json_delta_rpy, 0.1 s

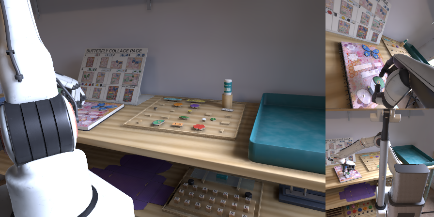R 333 471 46, 1 -1 -100, 91 -41 1, 15, tips 25 40 155, 25 90 157, 9 64 90, -14 60 80, -31 59 73. Base. Camera -88 -465 353, 69 66 -31, 68 -73 -4

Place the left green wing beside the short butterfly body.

{"arm": {"position": {"x": -9.7, "y": 10.7, "z": -4.1}, "rotation": {"roll": -0.4, "pitch": -0.2, "yaw": 0.6}, "grip": 0.00}}
